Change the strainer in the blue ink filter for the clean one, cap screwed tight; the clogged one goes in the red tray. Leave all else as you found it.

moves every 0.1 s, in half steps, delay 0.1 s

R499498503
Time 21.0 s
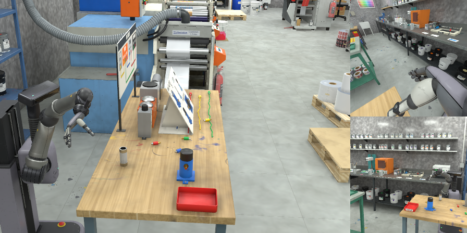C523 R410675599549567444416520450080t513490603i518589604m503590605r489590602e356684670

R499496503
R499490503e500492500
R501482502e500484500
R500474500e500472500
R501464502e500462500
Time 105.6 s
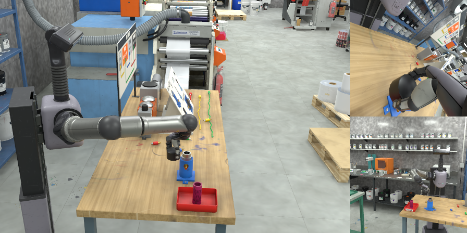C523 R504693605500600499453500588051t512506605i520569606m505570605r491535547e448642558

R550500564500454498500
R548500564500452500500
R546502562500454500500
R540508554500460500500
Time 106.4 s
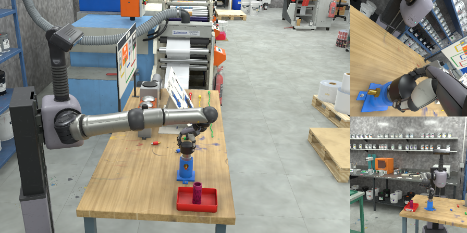C523 R518695621500600500420500560051t512506605i520569606m505570605r491535547e466651595

hold
hold
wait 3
R496496500t503519498i498487498r500501500
hold
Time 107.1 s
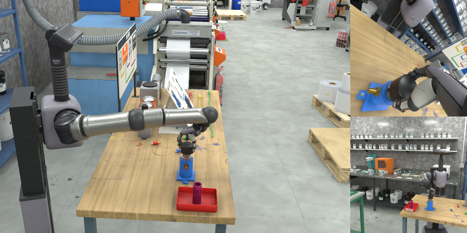C523 R518695621500600500420500560051t512506605i520569606m505570605r491535547e466652596

hold
hold
R496504502500498500500
R496512502
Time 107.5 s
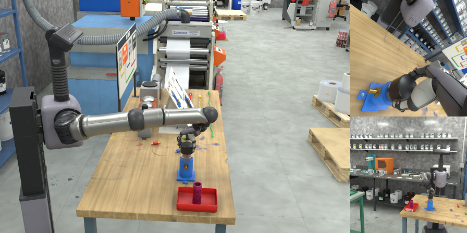C523 R518695621500600500420500560051t514506605i520569605m505569605r491536547e466652596

R496520502
R496524500
R496522500
R498518502t500519498
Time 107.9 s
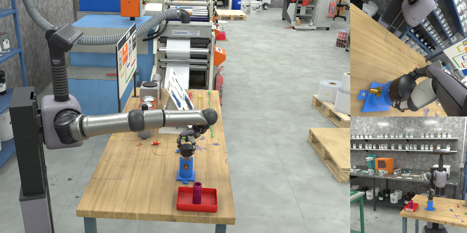C523 R517698621500600500419500559051t514506605i520569605m505569605r491536547e466652595

R498516502
R498514502
R498510502
hold
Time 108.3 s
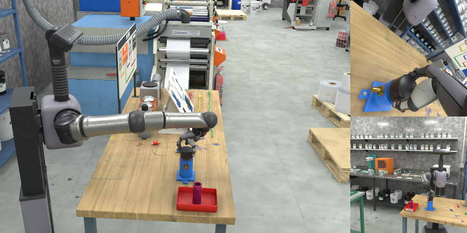C523 R518701621500600500419500559051t513506605i520569605m505570605r491536547e467654595

hold
hold
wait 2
Rt502520498e500508494
hold
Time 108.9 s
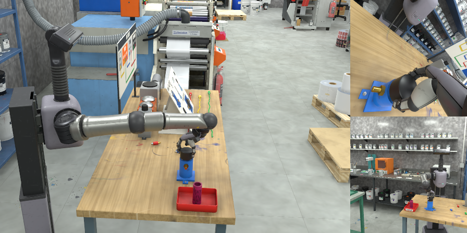C523 R517702621500600500419500559051t512506605i520569605m505570605r491536547e467654595

R498498500500512500500
R498496502500528500500
R498496502500562500500
R498498502500596500500
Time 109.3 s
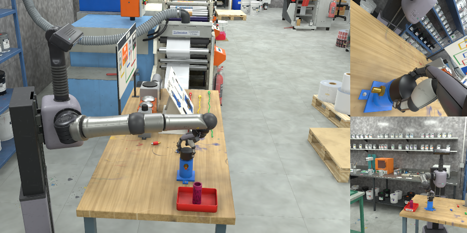C523 R517702621500600500423500563051t512506605i520569605m505570605r491536547e466654592

R498496500500624500500
R498496500502638500500e434458366
R500496500502642500500
R500496502502644498500
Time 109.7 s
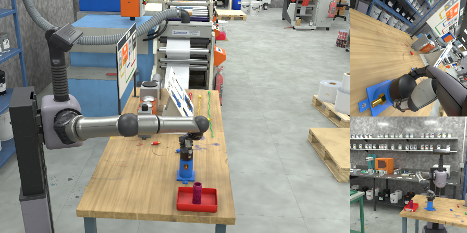C523 R518702621500600498472501596050t512507605i520570605m505570605r491536547e459648574

R500496502502644498500
R498498504502642498500
R498498506504636498500
R498498504502628500500
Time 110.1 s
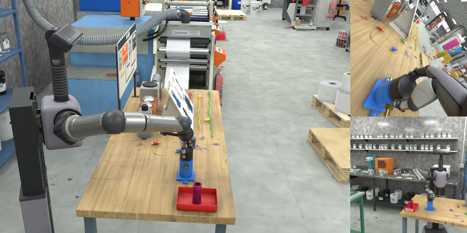C523 R518702621499600498550502587051t513507605i520570605m505570605r491536547e449637563

R498498502502624500500e460352696
R498496498500626500500e458384740
R498496498498630498500t506520498
R498496498498636498500
